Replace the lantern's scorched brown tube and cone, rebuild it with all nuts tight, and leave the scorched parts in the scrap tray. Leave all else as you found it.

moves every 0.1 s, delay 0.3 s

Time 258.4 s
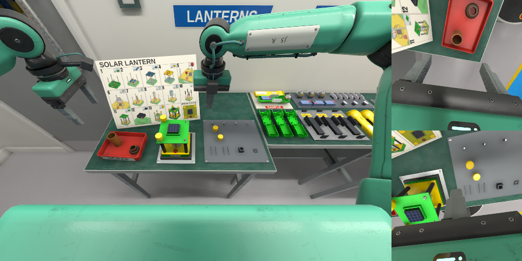C552 R513583340500600499600500501000e602518316 L409577324500600500502500400090e344547265 E500552

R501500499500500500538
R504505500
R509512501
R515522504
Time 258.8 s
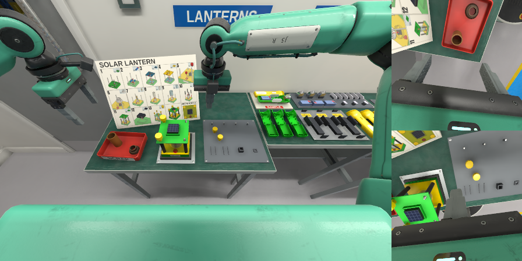C552 R513583340500600499600500501000e602518316 L409577324500600500502500400090e344547265 E500552

R520531505
R521538505
R519542504e511520501
R513542502501500500500
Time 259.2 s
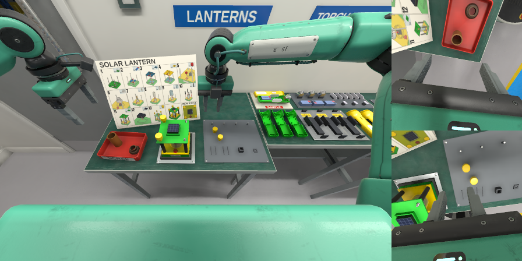C552 R518592341500600499600500501038e606524316 L409577324500600500502500400090e344547265 E500552

R507539501
R503531500
R501521500
R501510499
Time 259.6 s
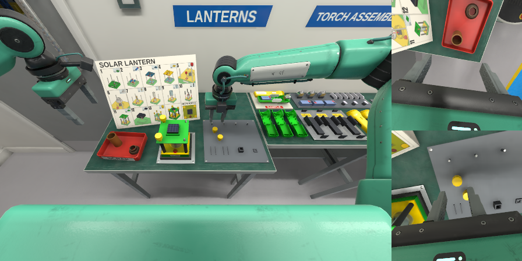C552 R523608343500600500600500501038e610530316 L409577324500600500502500400090e344547265 E500552

R501504498
R501500499
hold
hold
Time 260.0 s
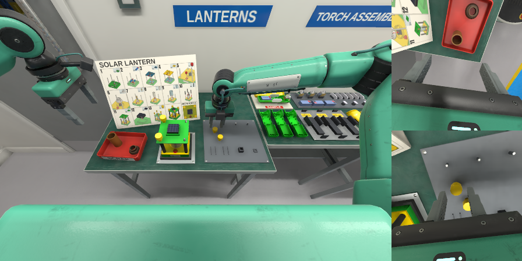C552 R524616343500600500600500501038e610535318 L409577324500600500502500400090e344547265 E500552

hold
R500506499
R499514499500500501500
R500517499
R501515499
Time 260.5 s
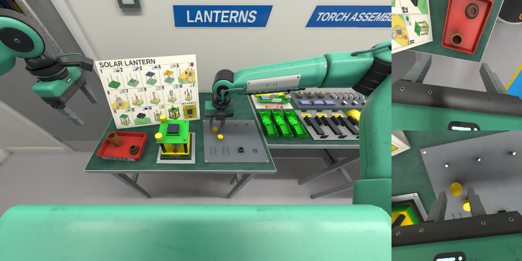C552 R524616343500600500600500501038e609536318 L409577324500600500502500400090e344547265 E500552

R501509499
hold
hold
R501499499500500500462
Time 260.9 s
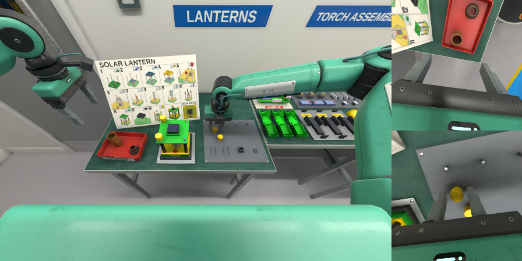C552 R523622343500600500600500501038e609539319 L409577324500600500502500400090e344547265 E500552

hold
hold
hold
hold
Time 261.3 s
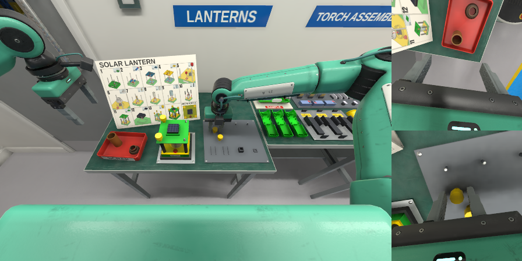C552 R523623343500600500600500501034e609540319 L409577324500600500502500400090e344547265 E500552

hold
R500490499e499492499
R500478499500499500500
R501465499500493500500
R501457499500486500500
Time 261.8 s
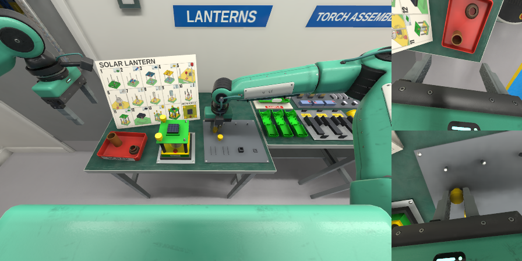C552 R523623343500600500600500501023e609540319 L409577324500600500502500400090e344547265 E500552

R501450499500479500500
R500448499500474500500e502479493
R496448498500472500500e498479495
R490452496500471500500e492481498
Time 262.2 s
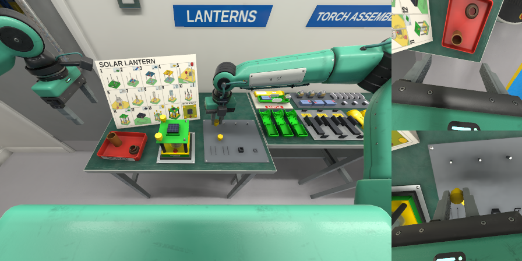C552 R523607343500600500599500515023e610533317 L409577324500600500502500400090e344547265 E500552

R476464491500471500500
R462477487500471500500
R454489485500472500500
R452496485501472500500e458500517
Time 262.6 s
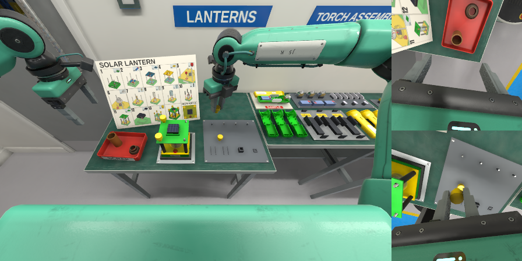C552 R520587342500600500584501554023e610524315 L409577324500600500502500400090e344547265 E500552

R456499485501474500500e459500514
R462500487500478501500e465501511
R475504491500485501500
R487507494500492501500
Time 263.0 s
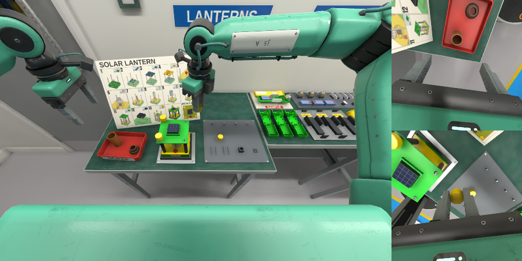C552 R501583336501600500555500584023e594522320 L409577324500600500502500400090e344547265 E500552

R496506497
hold
hold
hold
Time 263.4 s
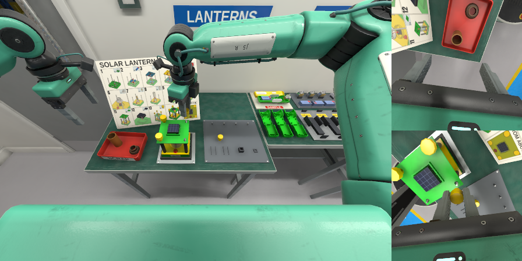C552 R491585333500600500538500592023e584523324 L410577324500600500502500400090e344547265 E500552

R501502500
R501506500
R501511500
R501513499
R501512499
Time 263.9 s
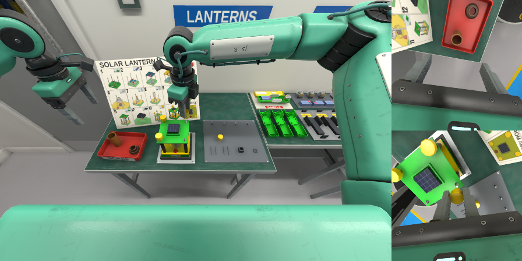C552 R491586333500600500538501592023e583524324 L410577324500600500502500400090e344547265 E500552

R501509499
R501507499
R501507499
hold
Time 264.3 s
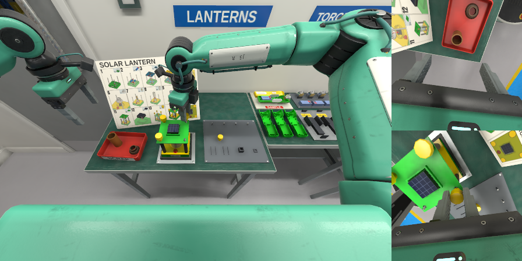C552 R491591333500600499538501592023e583526325 L410577324500600500502500400090e344547265 E500552

R501502499500504500500
R501503499500525500500
R501503499500547499500e496489497
R501503499500559499500
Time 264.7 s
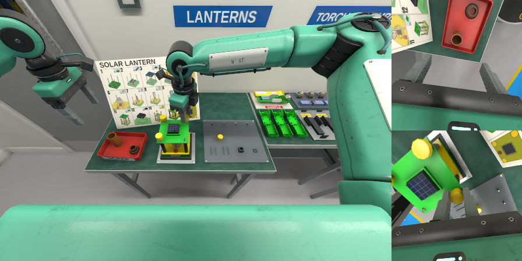C552 R491593334500600500539500592023e583528326 L410577324500600500502500400090e344547265 E500552

R501503498499561499500
R501503498499562500500e495486496
R500503498499562500500
R500503498499562500500
